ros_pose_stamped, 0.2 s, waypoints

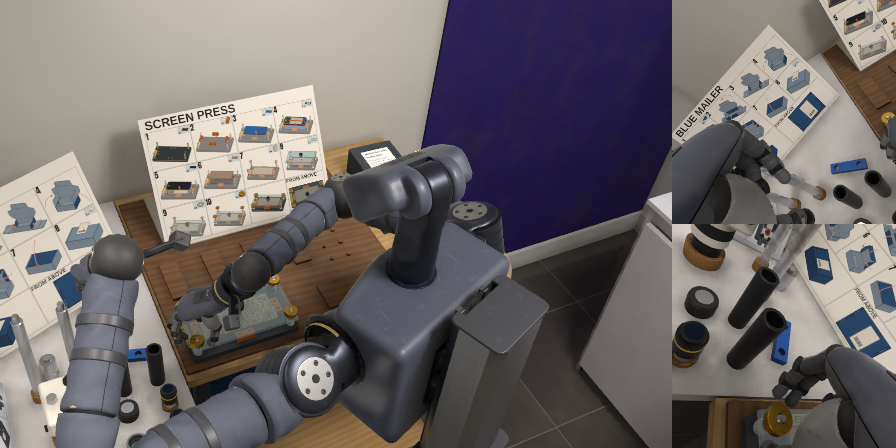R 408 149 68, 0 0 -100, 78 62 0, 38, tips 14 20 124, 24 73 126, 6 73 126, -10 40 64, -21 39 59. L 400 310 321, -1 0 -100, -97 25 0, 14, tips 15 -27 124, 15 -67 125, 6 -43 74, -10 -40 66, -21 -39 60. Base. Camera -383 739 1311, 46 -57 -68, -73 -68 7
right_pose: {position: {x: 0.4084, y: 0.1494, z: 0.0679}, orientation: {x: 0.434, y: 0.901, z: 0.001, w: 0.000}}
right_gripper: {position: 0.0381}
right_thumb: {thumb_x: 0.0144, thumb_y: 0.0203, thumb_z: 0.1244}
right_index: {index_x: 0.0237, index_y: 0.0734, index_z: 0.1256}
right_middle: {middle_x: 0.0063, middle_y: 0.0733, middle_z: 0.1257}
right_ring: {ring_x: -0.0096, ring_y: 0.0404, ring_z: 0.0639}
right_little: {little_x: -0.0213, little_y: 0.0393, little_z: 0.0588}
left_pose: {position: {x: 0.4003, y: 0.3103, z: 0.3208}, orientation: {x: 0.611, y: -0.792, z: -0.001, w: 0.003}}
left_gripper: {position: 0.0137}
left_thumb: {thumb_x: 0.0150, thumb_y: -0.0266, thumb_z: 0.1241}
left_index: {index_x: 0.0150, index_y: -0.0673, index_z: 0.1254}
left_middle: {middle_x: 0.0059, middle_y: -0.0433, middle_z: 0.0737}
left_ring: {ring_x: -0.0101, ring_y: -0.0404, ring_z: 0.0660}
left_little: {little_x: -0.0213, little_y: -0.0388, little_z: 0.0598}
base: {forward: 0.0000, left: 0.0000, turn_left: 0.000}

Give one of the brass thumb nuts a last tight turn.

right_pose: {position: {x: 0.4086, y: 0.1496, z: 0.0753}, orientation: {x: 0.432, y: 0.902, z: 0.001, w: -0.001}}
right_thumb: {thumb_x: 0.0144, thumb_y: 0.0203, thumb_z: 0.1246}
right_index: {index_x: 0.0238, index_y: 0.0736, index_z: 0.1258}
right_middle: {middle_x: 0.0063, middle_y: 0.0734, middle_z: 0.1258}
right_ring: {ring_x: -0.0095, ring_y: 0.0404, ring_z: 0.0655}
right_little: {little_x: -0.0211, little_y: 0.0395, little_z: 0.0588}
left_pose: {position: {x: 0.4003, y: 0.3103, z: 0.3209}, orientation: {x: 0.611, y: -0.792, z: -0.001, w: 0.002}}
left_thumb: {thumb_x: 0.0152, thumb_y: -0.0265, thumb_z: 0.1242}
left_index: {index_x: 0.0148, index_y: -0.0670, index_z: 0.1254}
left_middle: {middle_x: 0.0058, middle_y: -0.0432, middle_z: 0.0732}
left_little: {little_x: -0.0205, little_y: -0.0389, little_z: 0.0593}
